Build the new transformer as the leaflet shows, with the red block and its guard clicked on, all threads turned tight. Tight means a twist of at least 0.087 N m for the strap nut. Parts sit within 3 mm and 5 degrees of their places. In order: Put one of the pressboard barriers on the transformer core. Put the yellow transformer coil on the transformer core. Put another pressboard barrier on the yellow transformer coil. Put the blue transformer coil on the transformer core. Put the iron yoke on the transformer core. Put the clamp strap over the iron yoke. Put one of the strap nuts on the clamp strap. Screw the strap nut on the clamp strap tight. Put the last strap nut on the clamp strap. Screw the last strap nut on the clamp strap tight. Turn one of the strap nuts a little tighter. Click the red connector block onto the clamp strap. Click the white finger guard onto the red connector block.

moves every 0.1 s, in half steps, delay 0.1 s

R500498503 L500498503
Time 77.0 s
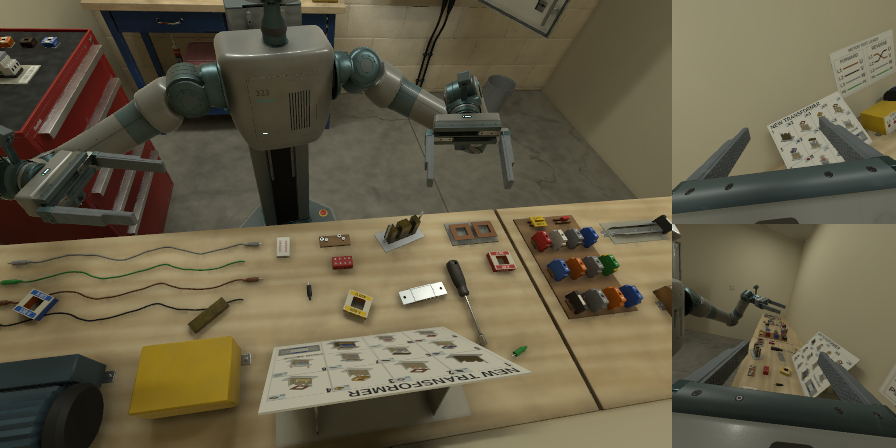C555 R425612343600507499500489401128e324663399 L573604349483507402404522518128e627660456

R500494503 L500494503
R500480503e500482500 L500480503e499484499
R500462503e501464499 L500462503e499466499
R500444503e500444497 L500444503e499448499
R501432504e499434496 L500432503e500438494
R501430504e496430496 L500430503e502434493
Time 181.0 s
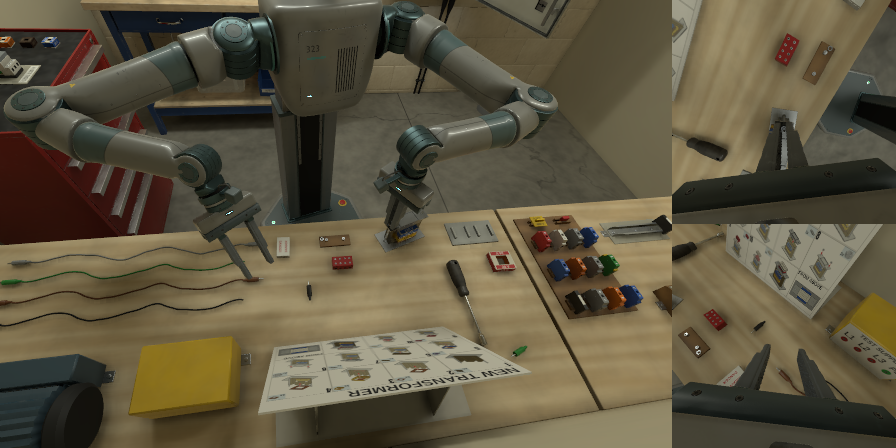C555 R469668333539582458427500431050e362608387 L552671371500600500440500580009e626607413

L501498501500650500500
L501498501500650500500
L501498501500650500500e497490497
L501498501500650500500
L501498501500650500500
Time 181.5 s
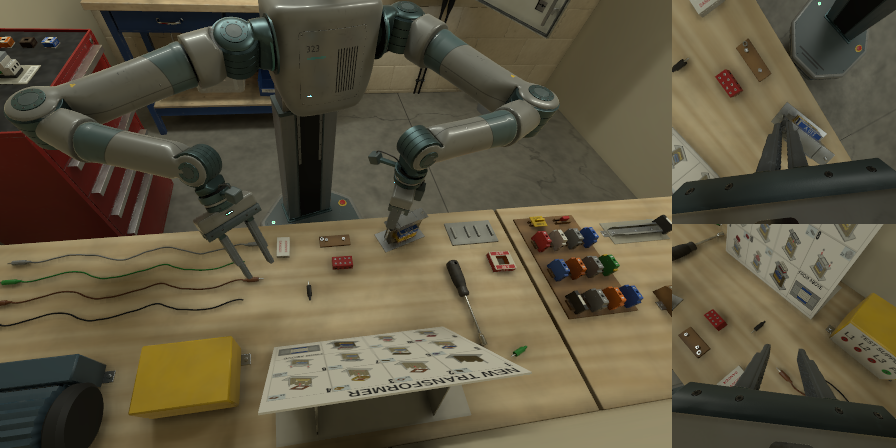C555 R469668333539582458427500431050e362608387 L552671371500600500540500592009e626606413

L503498503500650500500
L503498503500648500500
L501498501499648501500
L501498501499650501500
L501498501500650500500
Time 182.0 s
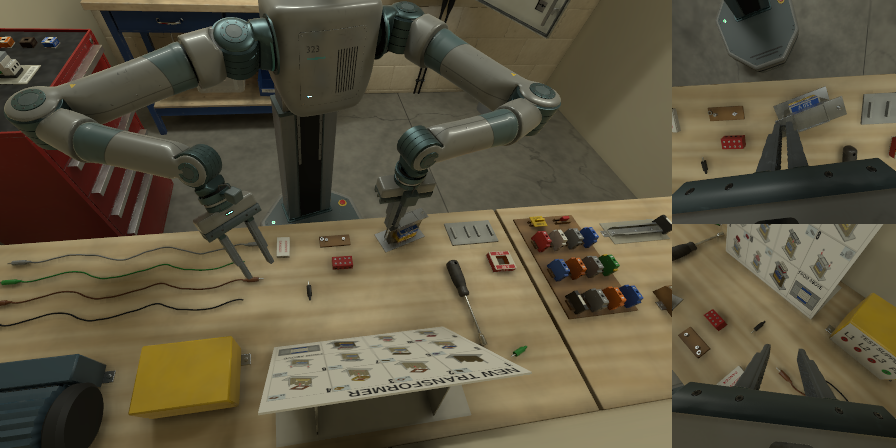C555 R469668333539582458427500431050e362608387 L552671371500600500599500512009e626604413

L501498501499642499500e497490497
L501498501499602499500
L501498501499558499500
hold
hold
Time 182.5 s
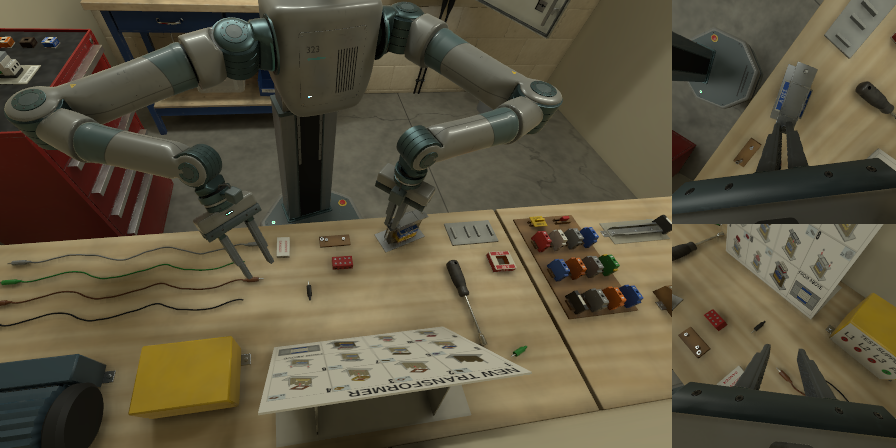C555 R469668333539582458427500431050e362608387 L552671371500600500580500440009e626603413

hold
L501498501499500501500
hold
hold
L501498501500500500505
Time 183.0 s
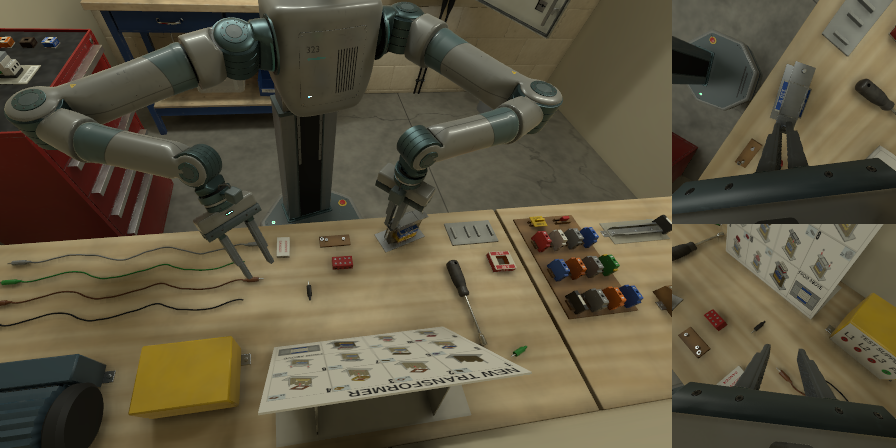C555 R469668333539582458427500431050e362608387 L552671371500600500579500439009e626603413

hold
hold
hold
L501498504500476500500
L501498504500432500500
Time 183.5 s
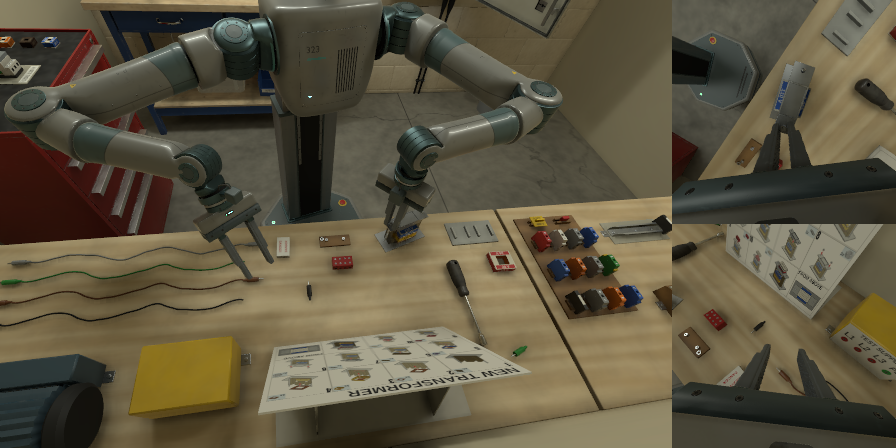C555 R469668333539582458427500431050e362608387 L552671371500600500579500439014e626603413

L501500504500392500500
L500500503500366500500
L500498503500358500500
L500498503499356501500
L501498501499356501500
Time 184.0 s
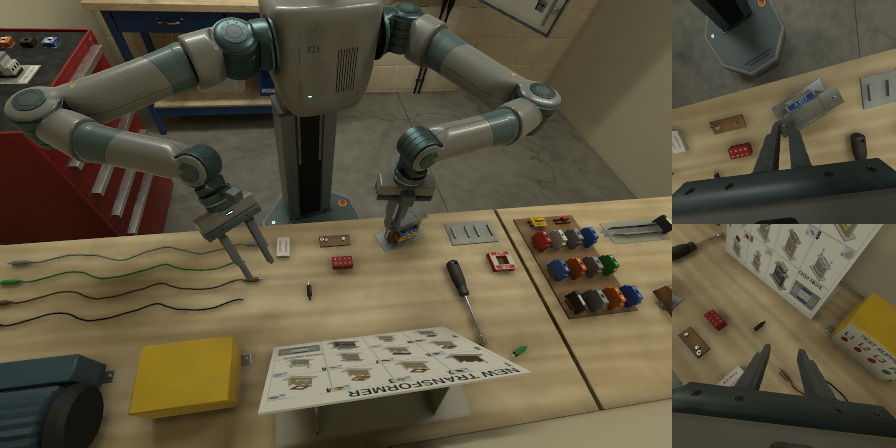C555 R469668333539582458427500431050e362608387 L552671371500600500599500512014e626604413

L503498503500354500500e500502500
L503498503500354500500
L501498504500354500500
L500500503500356500500
L500500503500356500500
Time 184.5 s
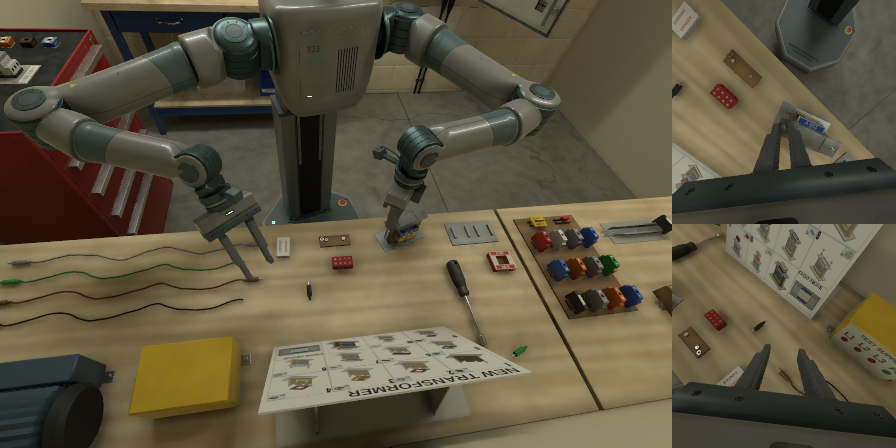C555 R469668333539582458427500431050e362608387 L552671371500600500542500591014e626605413

L500498503500354500500
L500498503500354500500
L500498503500354500500e500506500
L501498501500356500500
L501498501500356500500
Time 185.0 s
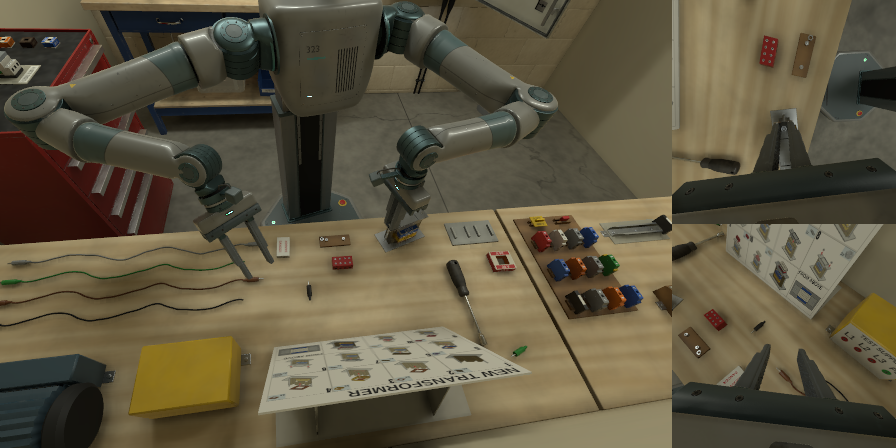C555 R469668333539582458427500431050e362608387 L552671371500600500445500583014e626607413

L501498501500354500500
L501498504499354499500
L501498504499354499500
L501498504499372499500
L501498501500402500500
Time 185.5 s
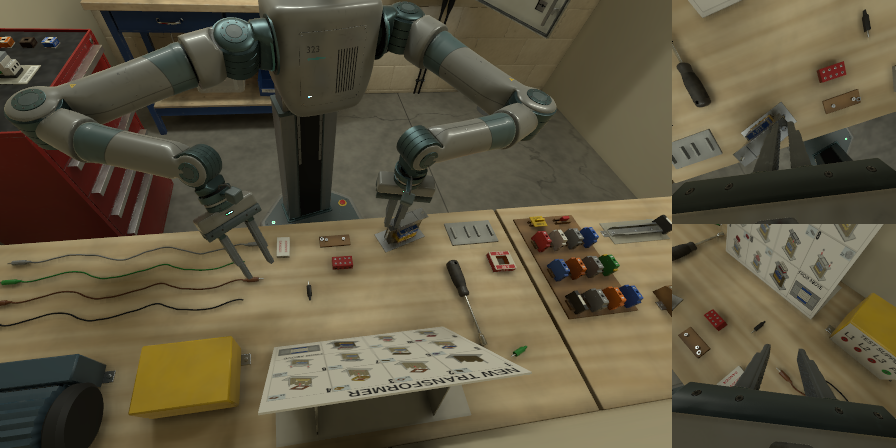C555 R469668333539582458427500431050e362608387 L552671371500600500400500497014e626608413

L501498501499438501500e500500500
hold
hold
hold
L501500504500500500493
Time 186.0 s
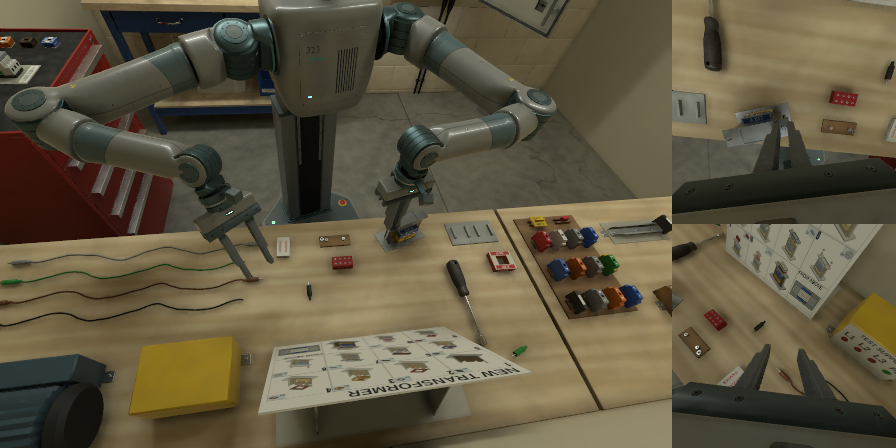C555 R469668333539582458427500431050e362609387 L552671371500600500408500462014e626608413

hold
hold
hold
L501500504500524500500
L501500504500570500500
L501500504500612500500
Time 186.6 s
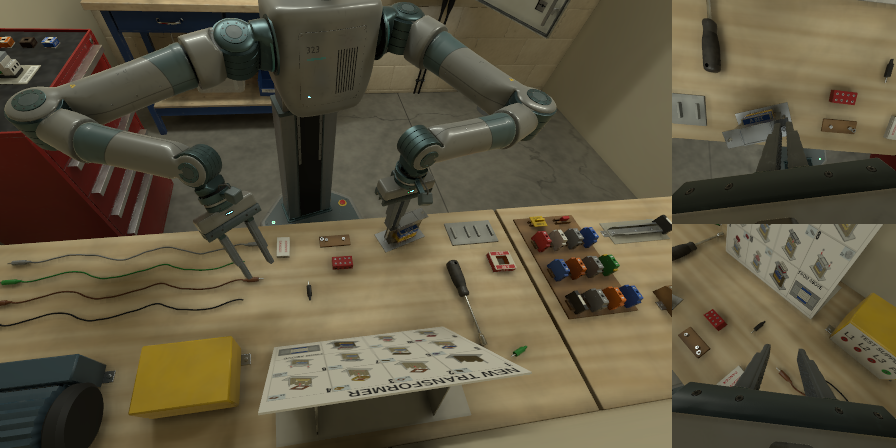C555 R469668333539582458427500431050e362609387 L552671371500600500405500467009e626608413

L501500504500638500500
L501500504500646500500
L501500504500648500500
L503500503500650500500
L503500503500650500500
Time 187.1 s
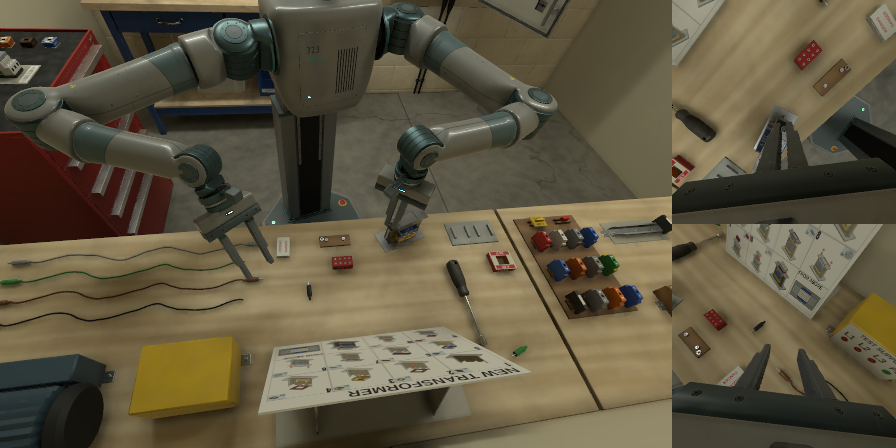C555 R469668333539582458427500431050e362609387 L552671371500600500418500558009e626607413

L503500503500650500500e497486497
L503500503499650499500
L503500503499650499500
L503500503499650499500
L503500503501648499500
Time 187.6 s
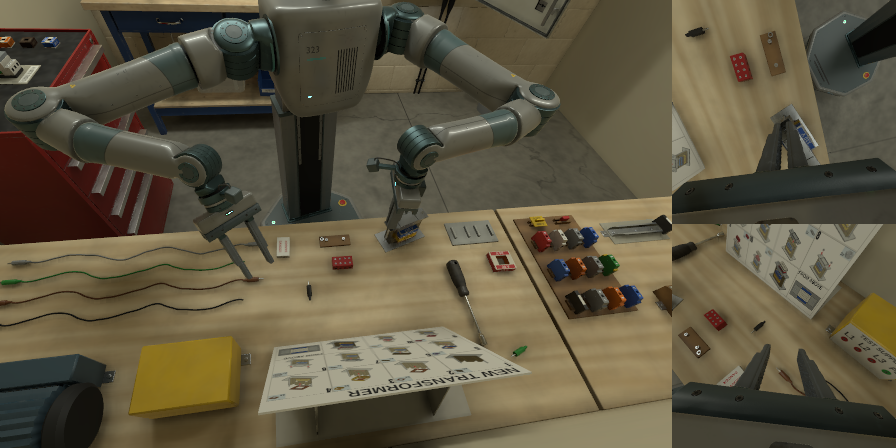C555 R469668333539582458427500431050e362609387 L552671371500600500510501600009e626605413

L503500503501648499500
L503500503500650500500
L501500501500650500500
L501500501499650499500
L501500501499650499500
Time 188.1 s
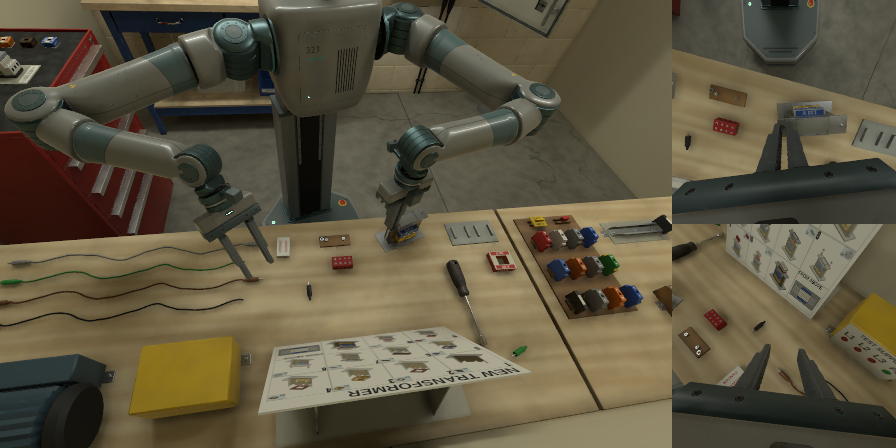C555 R469668333539582458427500431050e362609387 L552671371500600500591500542009e626605413

L501500501499650499500
L501500501500650500500
L501500501500624500500e499492499
L501500501500580500500
hold
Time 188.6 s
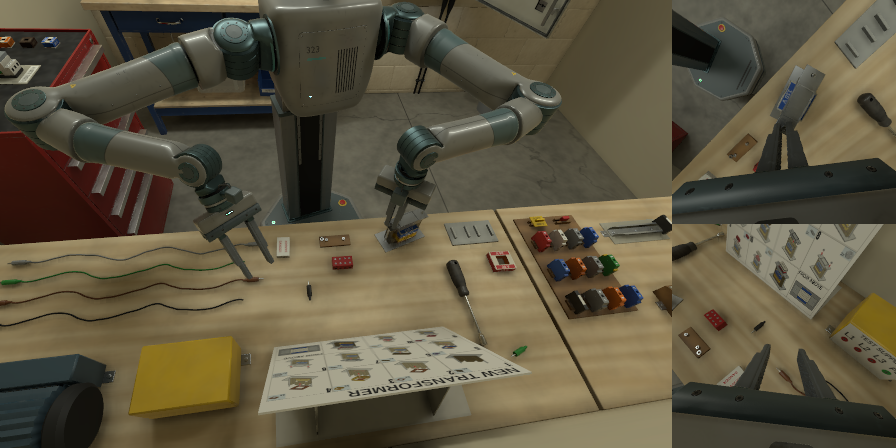C555 R469668333539582458427500431050e362609387 L552671371500600500585500447009e626604413

hold
hold
hold
L501498501500498500505
hold
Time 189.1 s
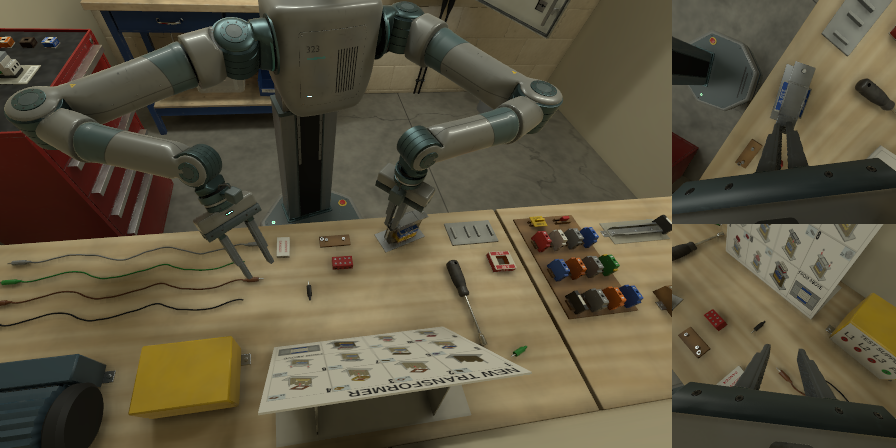C555 R469668333539582458427500431050e362608387 L552671371500600500579500439011e626603413

L500498503500492500500
L500498503499458501500
L500498503499418501500
L503498503500386500500
L503498503500372500500
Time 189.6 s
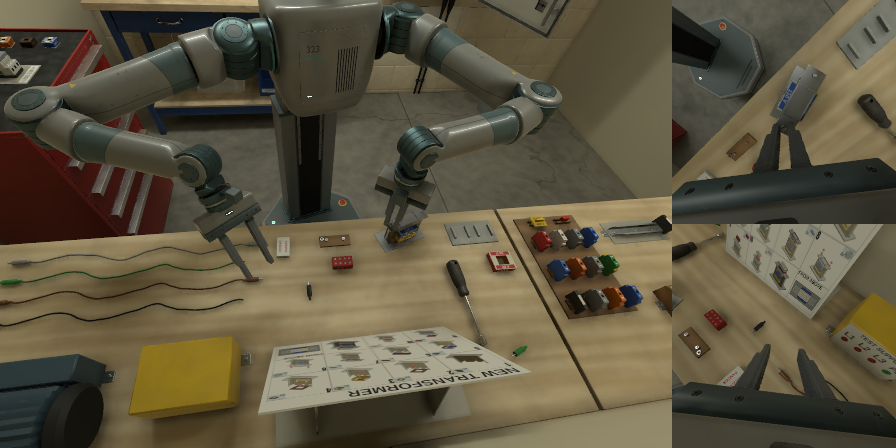C555 R469668333539582458427500431050e362608387 L552671371500600500592500462014e626603413

L501498501500366500500
L500498503500366500500
L500498503500364500500
L500498503500366500500e499500499
L500500503500366500500
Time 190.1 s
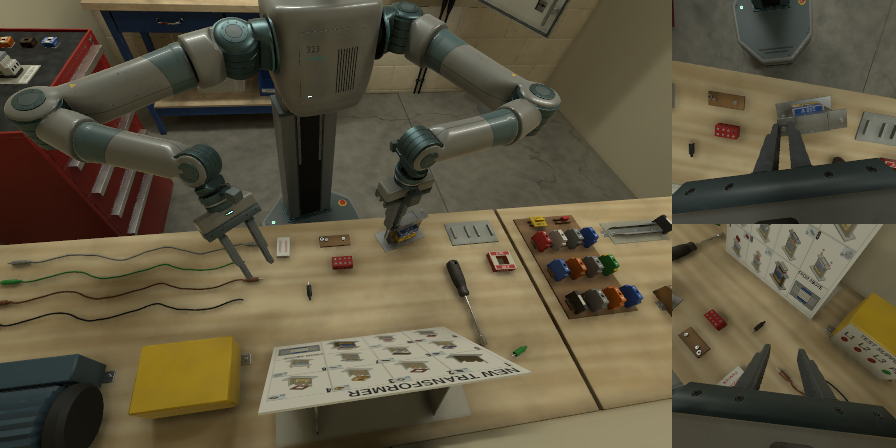C555 R469668333539582458427500431050e362608387 L552671371500600500586500551014e626605413

L500500503500366500500
L500498503500364500500
L503498503500364500500
L503498503500364500500
L503498503500366500500
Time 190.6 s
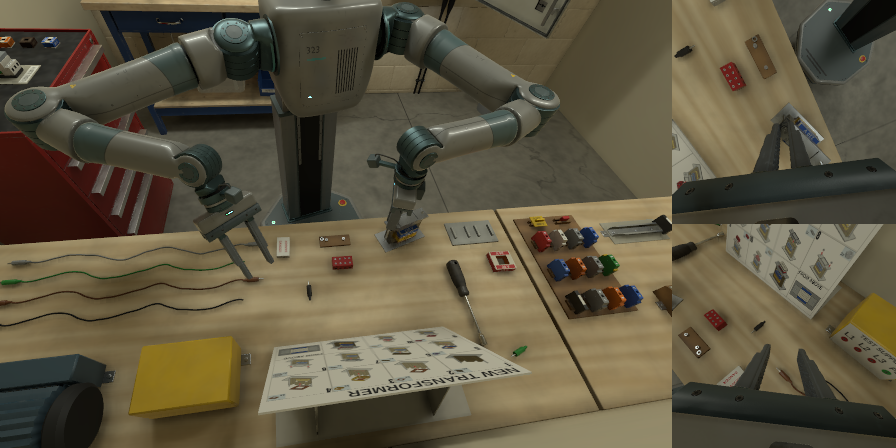C555 R469668333539582458427500431050e362609387 L552671371500600500509500600014e626605413

L500498503500366500500
L500498503500370500500
L500498503499394499500
L501498501499424499500
L501498501500458500500
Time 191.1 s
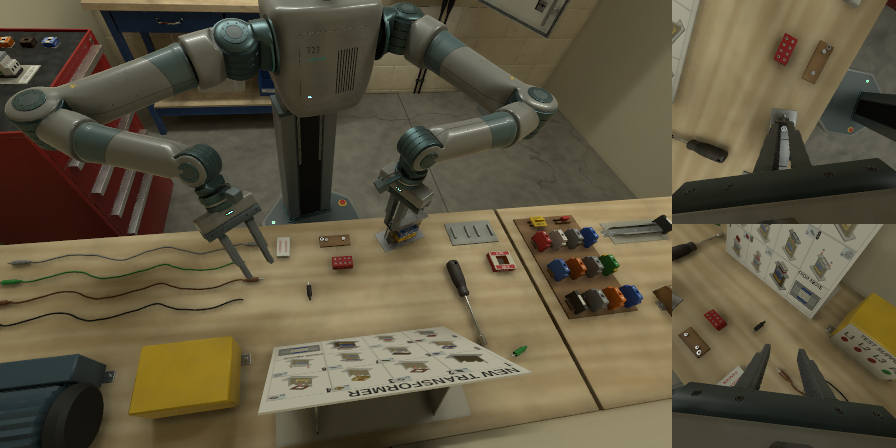C555 R469668333539582458427500431050e362609387 L552671371500600500429500571014e626607413

L500498503499480501500
hold
L501500504500498500493
L503500503500500500500
hold
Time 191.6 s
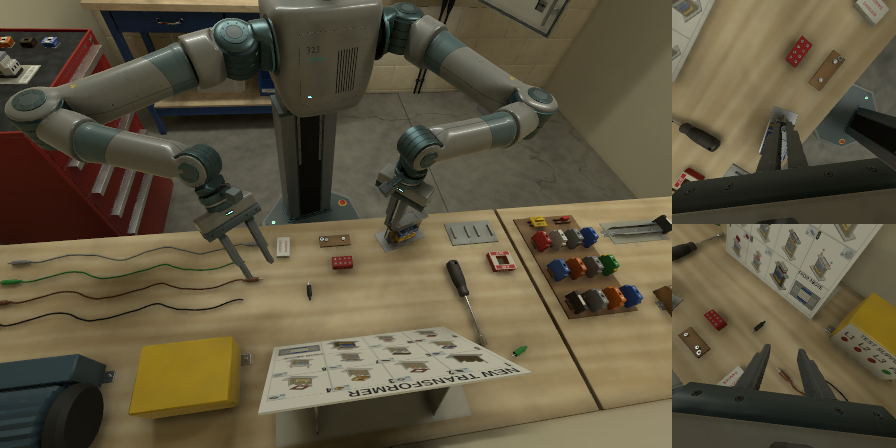C555 R469668333539582458427500431050e362609387 L552671371500600500421500561009e626607413

hold
L503500503500508500500
L503500503500544500500
L503500503500584500500
L503500503500618500500
L503500503500632500500e499490499
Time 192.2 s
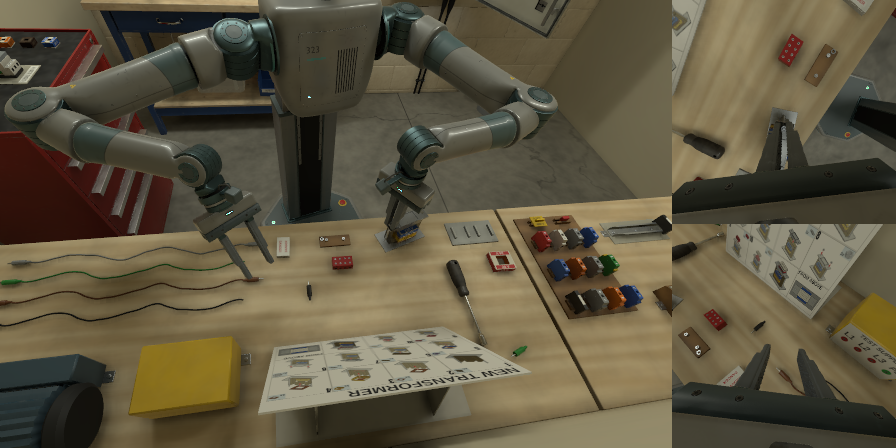C555 R469668333539582458427500431050e362609387 L552671371500600500433500575009e626607413

L503500503500638500500
L503500503499638499500
L503500503499640499500
L503500503499638499500
L503500503500640500500
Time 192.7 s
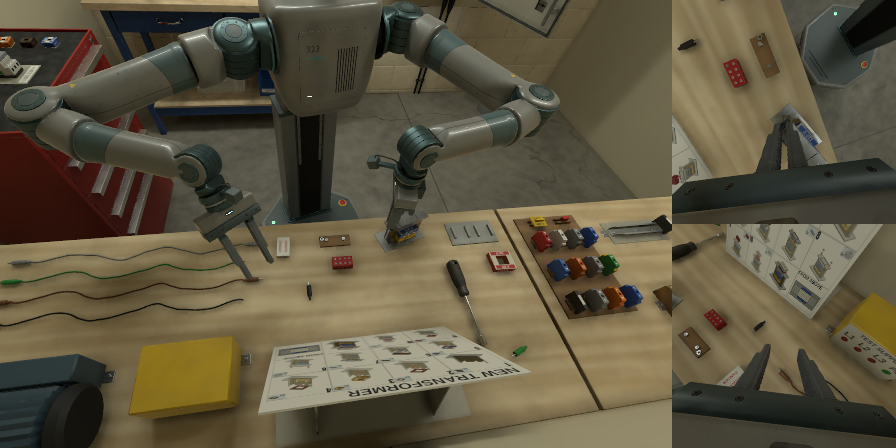C555 R469668333539582458427500431050e362608387 L552671371500600500521500598009e626605413

L501500501500638500500
L501500501500638500500
L501500501499638499500
L501500501499640499500
L501500501499640499500
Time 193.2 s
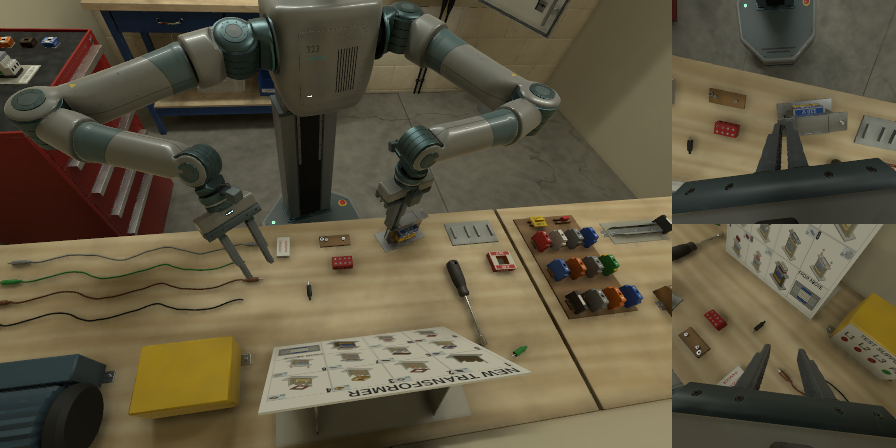C555 R469668333539582458427500431050e362608387 L552671371500600500593500538009e626605413

L501500501500638500500
L501500501500632500500
L501500501500596500500
hold
hold
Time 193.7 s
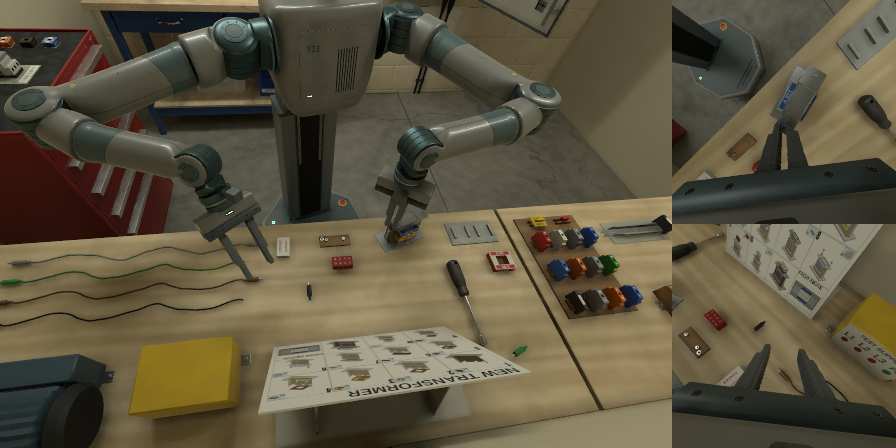C555 R469668333539582458427500431050e362608387 L552671371500600500586500449009e626604413

hold
hold
hold
L501500501500500500505
hold
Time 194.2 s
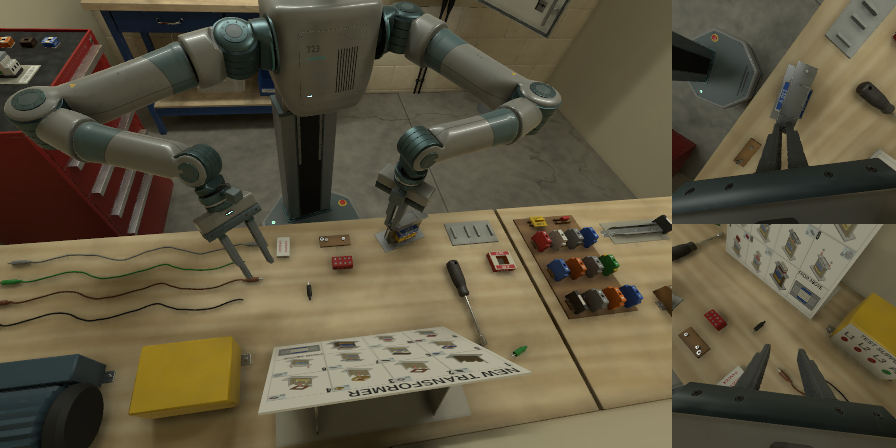C555 R469668333539582458427500431050e362608387 L552671371500600500581500442009e626604413

hold
hold
L500490503497498500500e499490499
L498480504497496500500e499484499
L493470504500482500500e495478494
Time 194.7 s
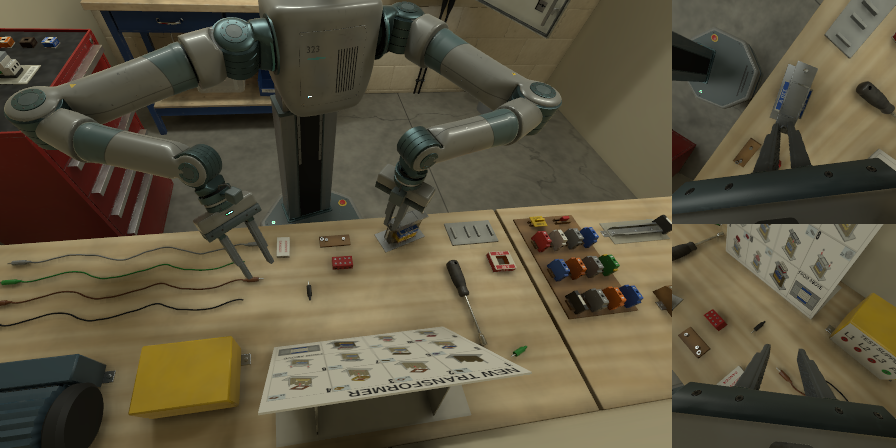C555 R469668333539582458427500431050e362608387 L552671371500600500581500442014e626604413

L484464504500458500500
L472470502500428500500
L460482501500400500500
L455494501500382500506
L453504502500372500500
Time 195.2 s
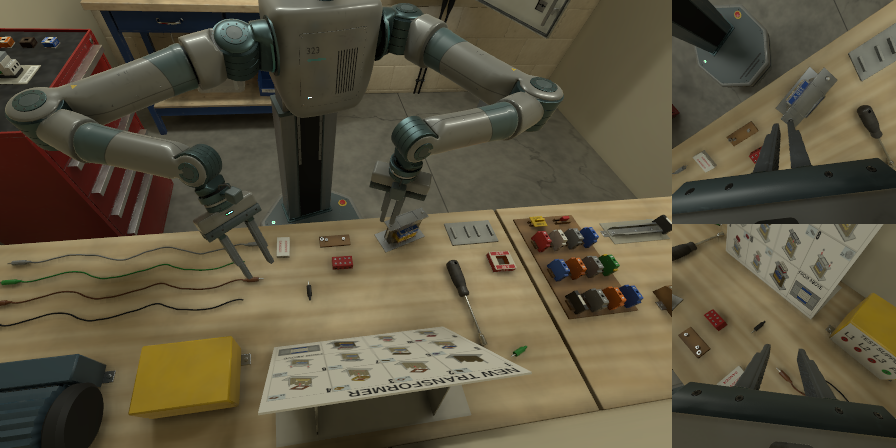C555 R469668333539582458427500431050e362609387 L547666371500600500598500479014e623600411

L456506503500368500500
L456508503499366501500
L457508504499364501500
L457510504499364501500
L459510503499364501500
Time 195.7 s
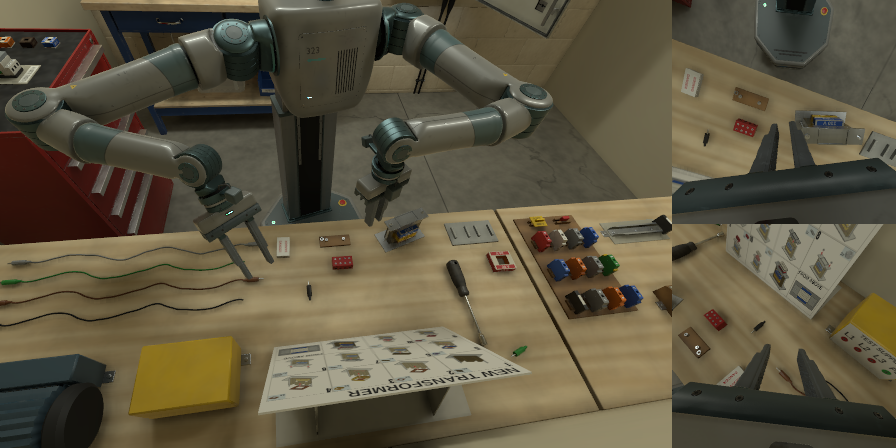C555 R469668333539582458427500431050e362609387 L538667371500600500575500566020e616601406

L459510503500366500500
L459512503500366500500
L459512503500366500500e463506480
L460514501499364501500
L460512501499364501500
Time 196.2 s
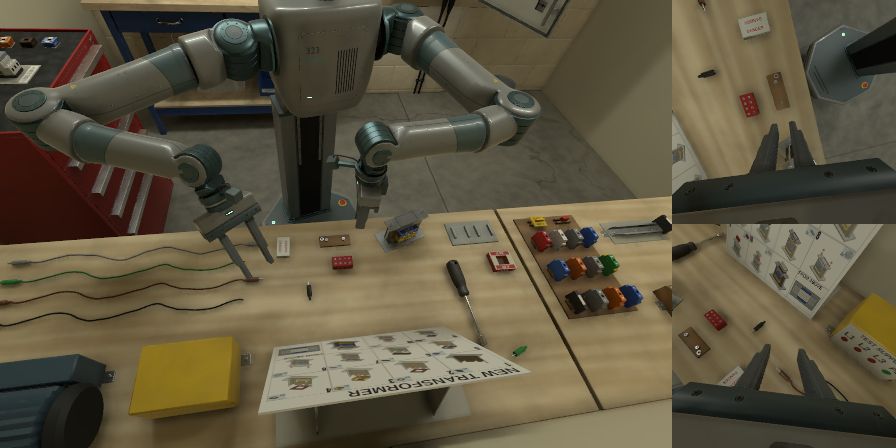C555 R469668333539582458427500431050e362609387 L529670371501600500491500600020e609603402

L459514503499364501500
L459516503499366501500
L459516503499366501500
L459518503500366500500
L459518503500364500500
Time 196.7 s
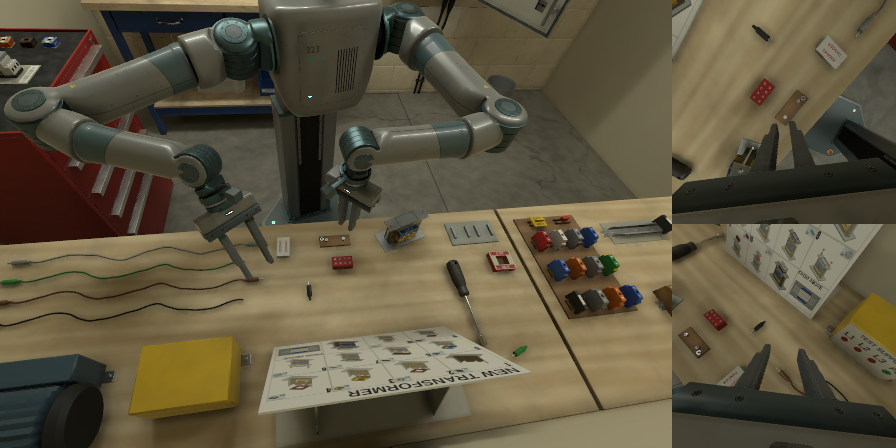C555 R469668333539582458427500431050e362608387 L521674371500600500414500551020e602606399

L457520501500364500500
L456522503499364501500
L455526501499366501500
L453528502500368500500
L453532502500372500500
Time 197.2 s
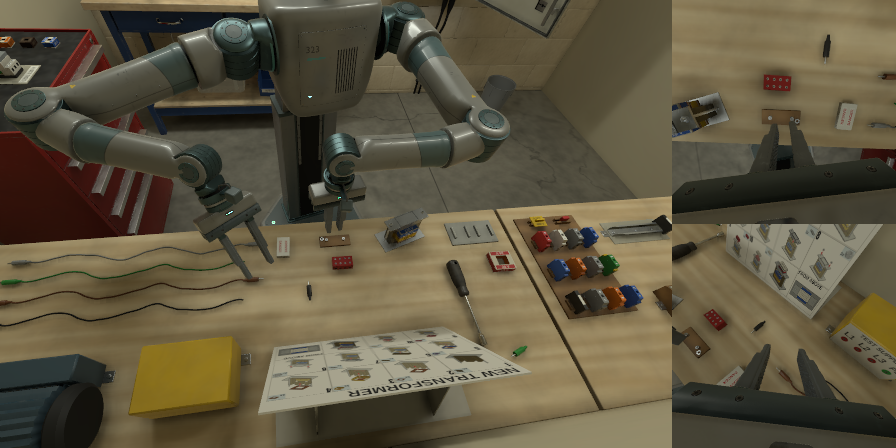C555 R469668333539582458427500431050e362608387 L512678370500600500409500460020e594612396

L457530504500386500500
L466524501499412499500
L477516502500442500500
L489508502
hold
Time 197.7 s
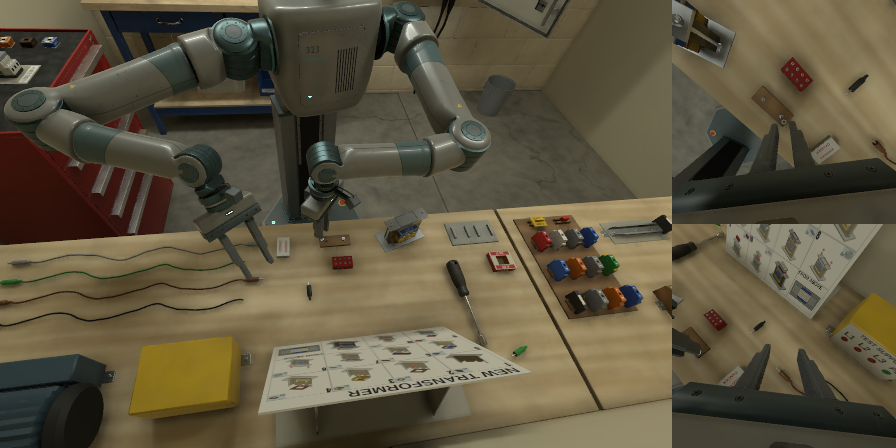C555 R469668333539582458427500431050e362608387 L504684370500600500453500412020e586618394

L500500503499496501500
hold
hold
hold
L503508503
L503518503
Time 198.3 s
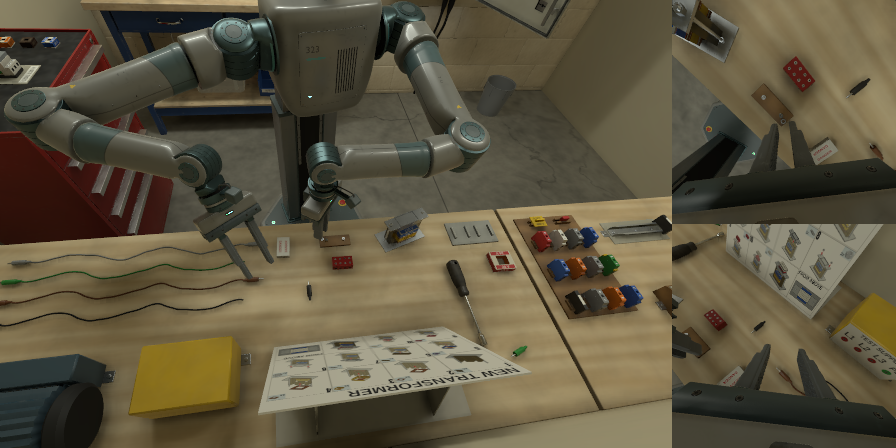C555 R469668333539582458427500431050e362608387 L504684370500600500456500410020e586619394

L503532503499498499500
L503538503
L503532503
L501522501500500500500
hold
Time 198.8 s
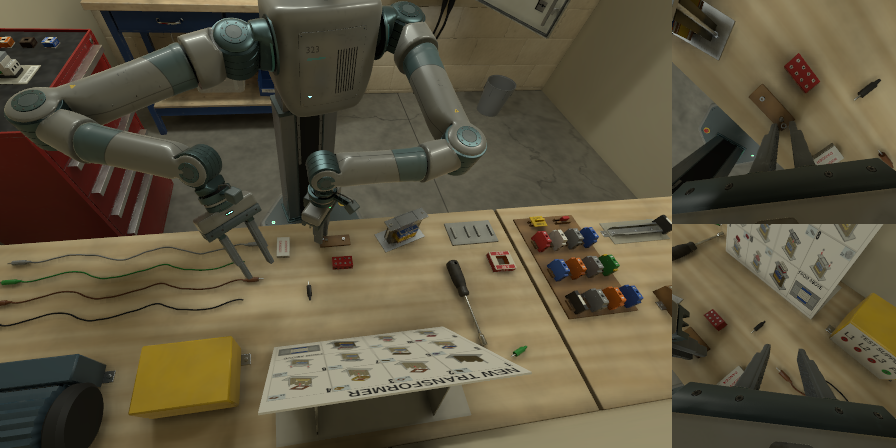C555 R469668333539582458427500431050e362608387 L504690371500600499456500410020e586622395

hold
hold
L501498501500500500487
hold
hold
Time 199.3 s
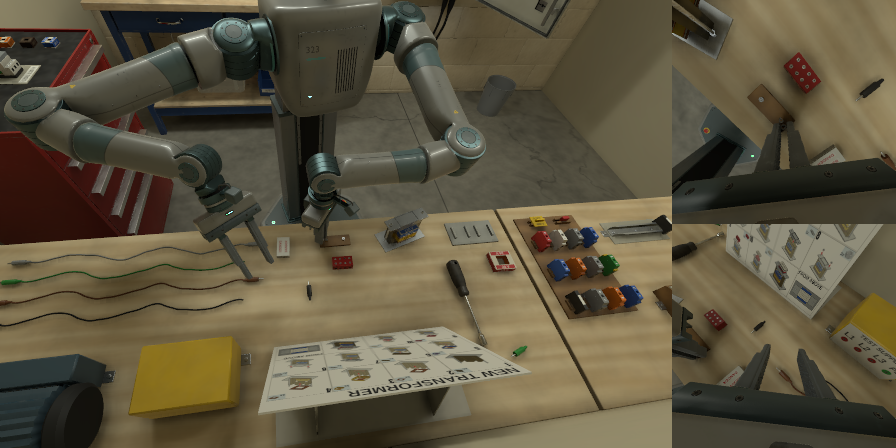C555 R469668333539582458427500431050e362608387 L504691370500600500456500410009e586623395

hold
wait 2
L503488503
L507474505
L521446508500498500500
L541422511500496500500
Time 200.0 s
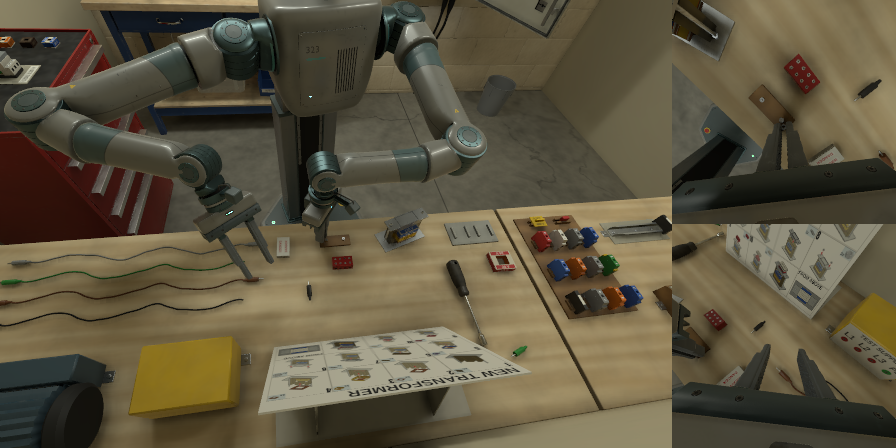C555 R469668333539582458427500431050e362608387 L505689370500600500456500410009e586622395

L572402516500492500500
L598394521500488500500
L621400525500484500500
L635410528500482500500
L647426530501482499500
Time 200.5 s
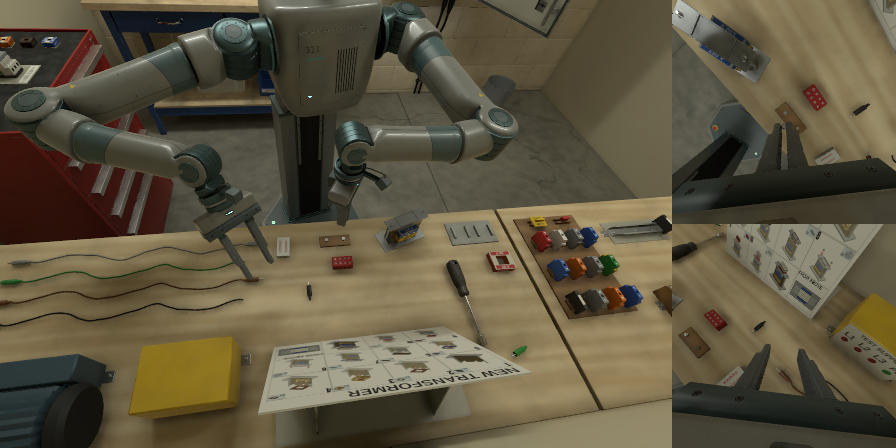C555 R469668333539582458427500431050e362608387 L521671374500600499463499407009e600612398

L654444532501480499500
L660466532501480499500
L661488533501478499500
L656512533500480500500
L643530531500482500500
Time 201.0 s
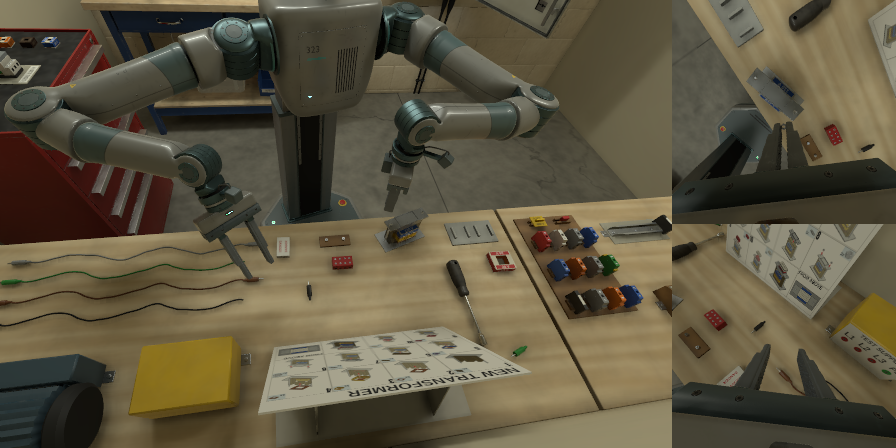C555 R469668333539582458427500431050e362608387 L553662379500600499476499403009e626606414

L614536526500486500500
L581532517
L545520510501496499500
L521510505
hold
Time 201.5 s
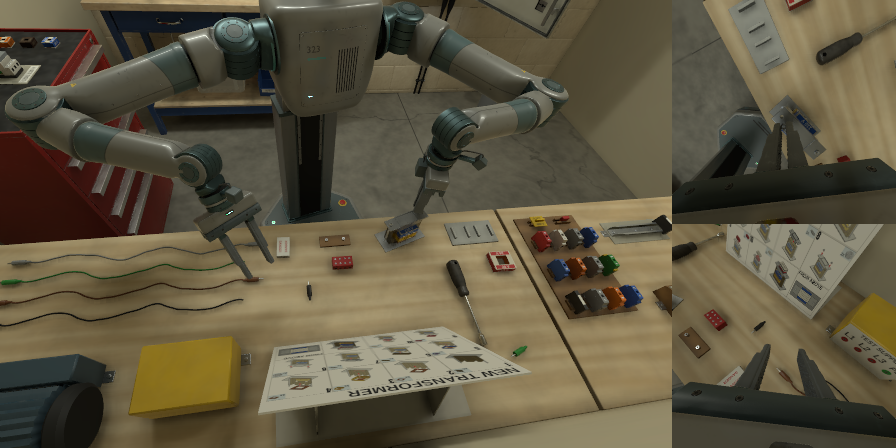C555 R469668333539582458427500431050e362608387 L572668383500600500484500401009e642610430

hold
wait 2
L506500503
L507500502
L511500500
L513500502
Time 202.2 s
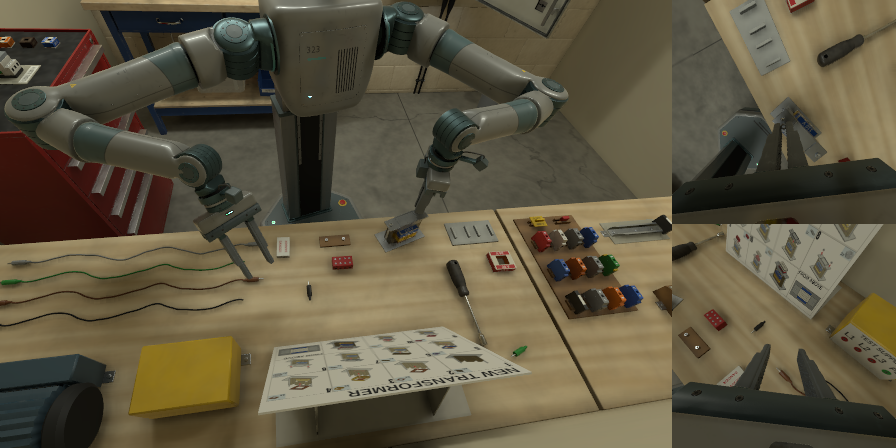C555 R469668333539582458427500431050e362608387 L573668383500600500484500401009e642610431

L514500501
L514500501
L510502502
L507504502
L503504503
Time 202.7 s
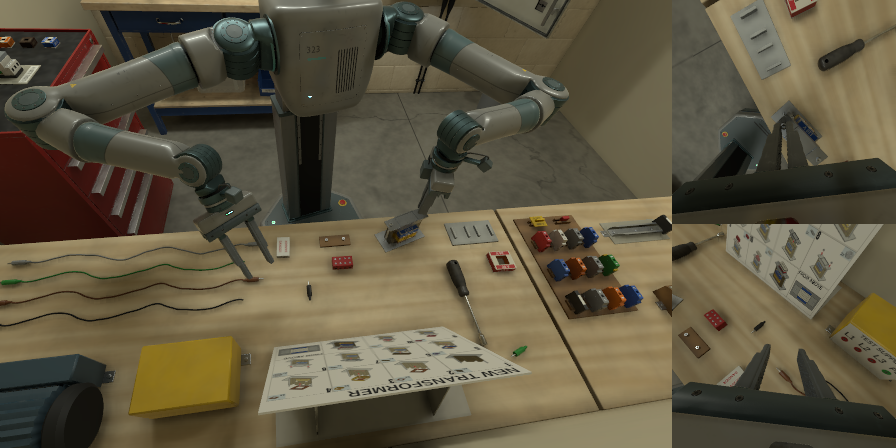C555 R469668333539582458427500431050e362608387 L575669383500600500484500401009e644611432

L501504501e499498499
Le499498499
L500498503
hold
hold
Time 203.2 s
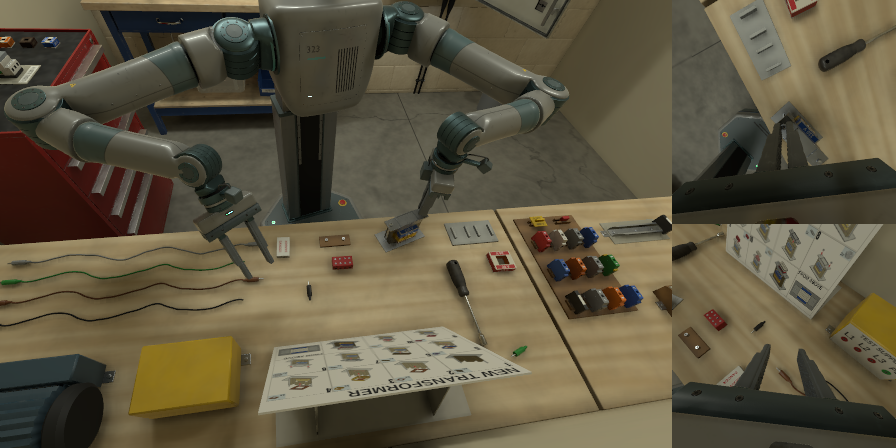C555 R469668333539582458427500431050e362608387 L575670383500600500484500401009e644610432

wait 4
L500496503
L500492503
L496492504
L490492504
L486496505
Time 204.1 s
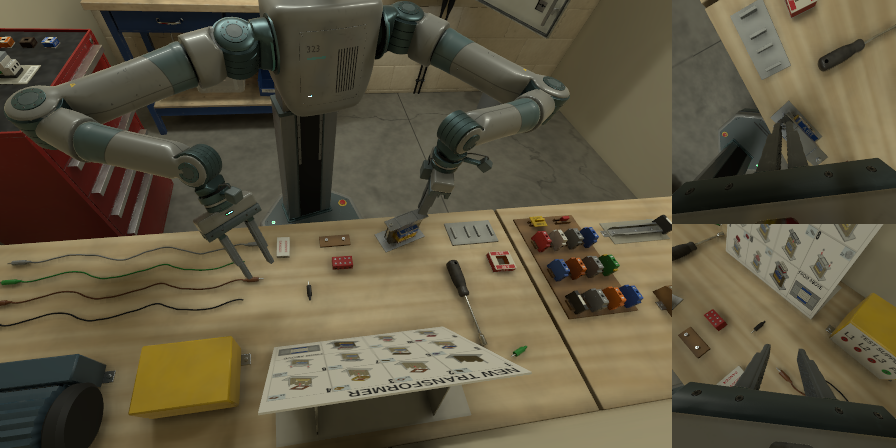C555 R469668333539582458427500431050e362608387 L575669383500600500484500401009e643610432

L487496504
L490498504
hold
hold
hold
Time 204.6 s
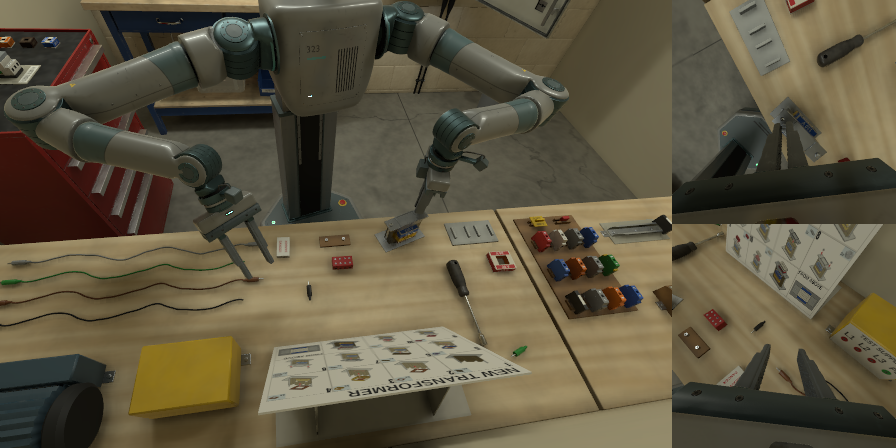C555 R469668333539582458427500431050e362608387 L572668383500600500484500401009e642610430

hold
L506500503
L508500503
L513500502
L513500502
L514500501
L513500502
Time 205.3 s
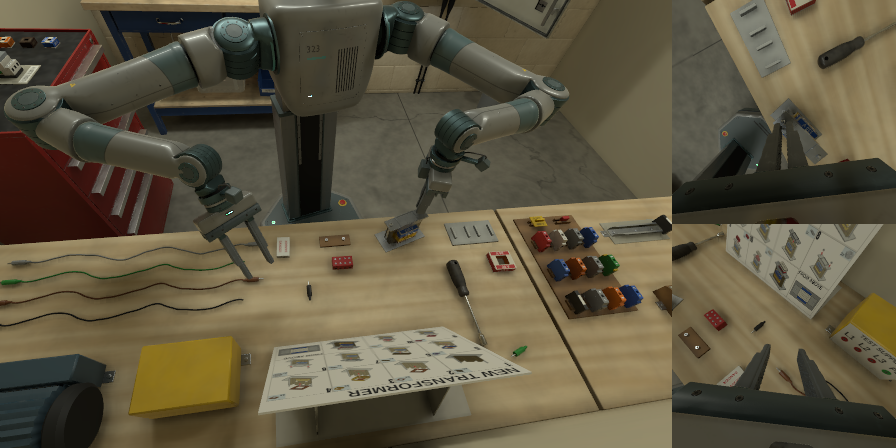C555 R469668333539582458427500431050e362608387 L574669383500600500484500401009e643610431

L510502502
L506504503
L503504503
L501504501
hold
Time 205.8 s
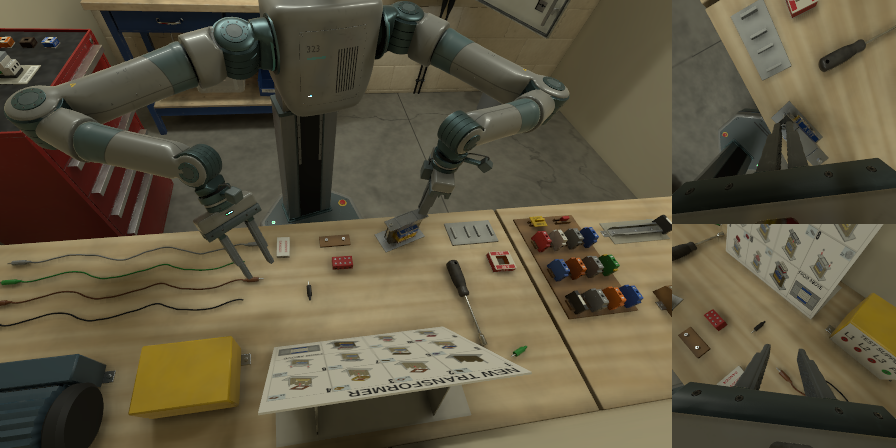C555 R469668333539582458427500431050e362608387 L575669383500600500484500401009e644610432

L501502501
L501502501
hold
L500498503
hold
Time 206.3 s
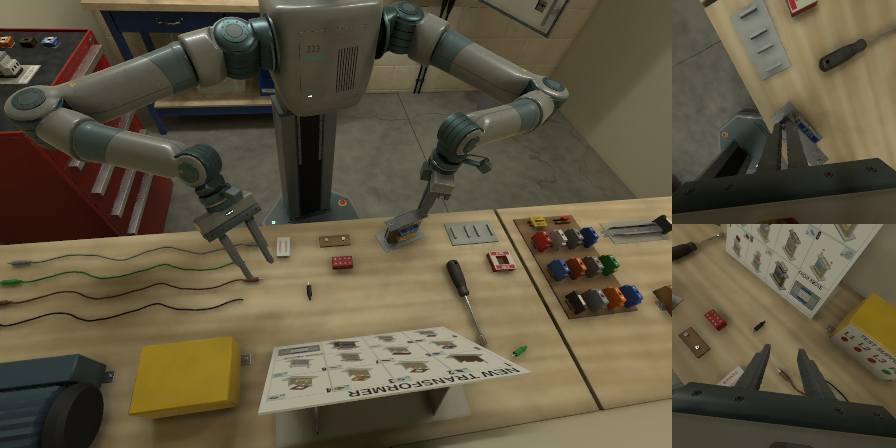C555 R469668333539582458427500431050e362608387 L575670383500600500484500401009e644611432

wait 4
L500498503499514501500
L501498504499528501500
L501498504499540501500
L501498504500544500500
L501498504500546500500
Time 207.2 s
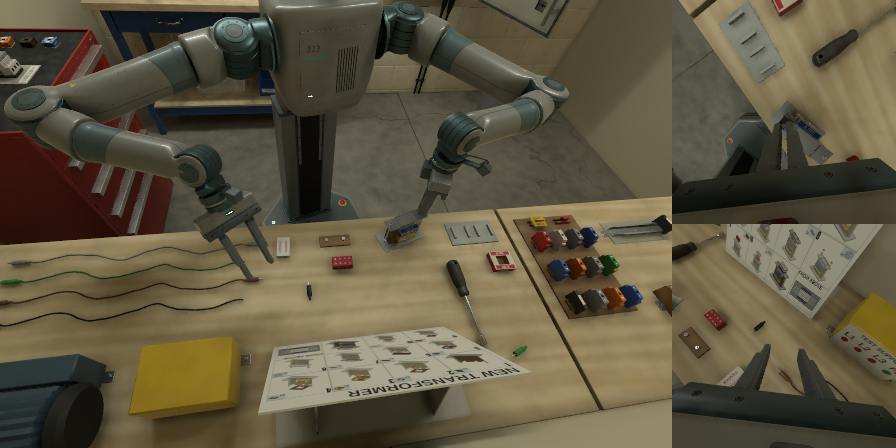C555 R469668333539582458427500431050e362608387 L575670383500600500469499405009e644611433

L501500504500546500500
L501498504500546500500
L501498504500546500500
L501498504500546500500
L501498504500546500500
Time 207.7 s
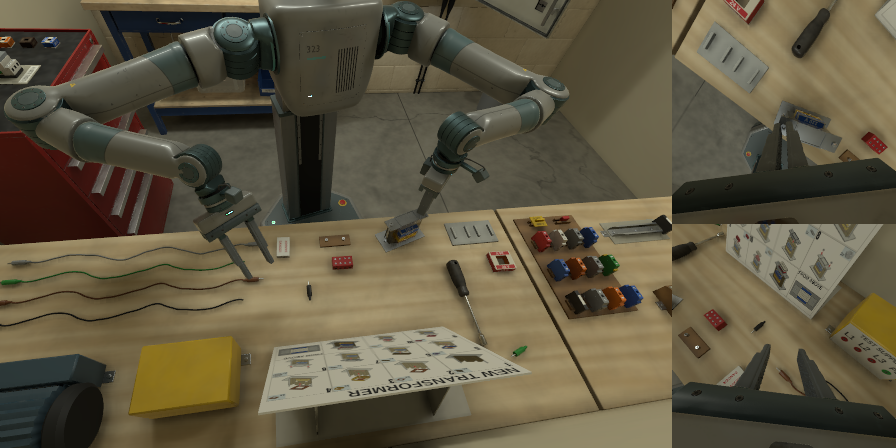C555 R469668333539582458427500431050e362608387 L575670383500600500440500420009e644611433

L501498504500546500500
L501498504500546500500
L503498503500546500500
L503498503500546500500
L503498503500546500500
